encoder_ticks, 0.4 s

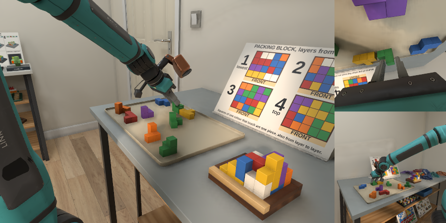R joints -17 -11 131 -38 30 57, 612 93 49, 62 -13 -77, 21 98 0, 29. Camera -19 -463 321, 68 64 -35, 68 -73 0
1858,1919,3536,1615,2389,2697,29

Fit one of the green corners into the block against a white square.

1861,1924,3536,1608,2382,2704,29
